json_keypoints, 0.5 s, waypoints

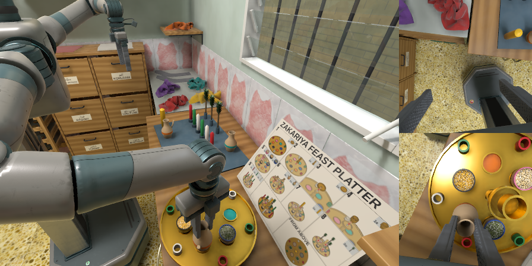R 366 -684 98, 0 0 -100, 100 8 0, 31. L 415 196 326, 0 0 -100, 0 -100 0, 128. Base. Camera 204 -938 633, 42 70 -57, 86 -51 0
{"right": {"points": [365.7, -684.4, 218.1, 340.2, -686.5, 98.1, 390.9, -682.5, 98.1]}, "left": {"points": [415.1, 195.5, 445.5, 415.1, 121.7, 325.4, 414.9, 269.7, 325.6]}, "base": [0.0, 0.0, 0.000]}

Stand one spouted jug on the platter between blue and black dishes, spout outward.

{"right": {"points": [365.6, -684.7, 216.8, 332.1, -687.3, 96.9, 398.7, -682.1, 96.7]}, "left": {"points": [415.4, 195.2, 445.5, 415.3, 121.3, 325.5, 415.1, 269.3, 325.5]}, "base": [0.2, 0.1, 0.000]}
